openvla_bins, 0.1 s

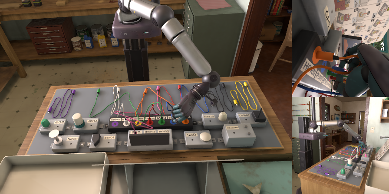R 112 86 970, -77 37 52, -18 65 -74, 3, tips 17 34 106, 20 58 108, 6 45 62, -10 42 56, -22 41 51. Base. Camera 1708, -6 -73 -68

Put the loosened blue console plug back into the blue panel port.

128 128 128 128 128 128 0 128 128 128 128 128 128 128 128 128 128 128 128 128 128 128 128 128 128
